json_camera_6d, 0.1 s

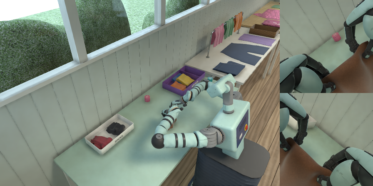R 273 146 1696, -16 88 46, -83 -37 42, 5, tips 15 33 103, 17 52 105, 4 51 104. L 214 191 1640, 16 63 76, 70 47 -54, 6, tips 14 -33 103, 17 -51 105, 4 -52 104. Base. Camera 1267, -5 -80 -59
{"right": {"position": [0.273, 0.146, 1.696], "rotation": [-0.535, 0.312, -0.785, -0.830, -0.367, 0.420], "gripper": 0.005, "thumb": [0.015, 0.033, 0.103], "index": [0.017, 0.052, 0.105], "middle": [0.004, 0.051, 0.104]}, "left": {"position": [0.214, 0.191, 1.640], "rotation": [0.697, -0.614, 0.371, 0.700, 0.469, -0.539], "gripper": 0.006, "thumb": [0.014, -0.033, 0.103], "index": [0.017, -0.051, 0.105], "middle": [0.004, -0.052, 0.104]}, "base": [0.000, 0.000, 0.000]}

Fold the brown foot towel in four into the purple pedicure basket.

{"right": {"position": [0.278, 0.118, 1.689], "rotation": [-0.535, 0.313, -0.784, -0.830, -0.366, 0.420], "gripper": 0.000, "thumb": [0.015, 0.047, 0.097], "index": [0.017, 0.041, 0.101], "middle": [0.004, 0.047, 0.103]}, "left": {"position": [0.219, 0.164, 1.632], "rotation": [0.697, -0.614, 0.371, 0.700, 0.468, -0.540], "gripper": 0.000, "thumb": [0.015, -0.046, 0.098], "index": [0.017, -0.041, 0.101], "middle": [0.004, -0.048, 0.103]}, "base": [0.000, 0.000, 0.000]}
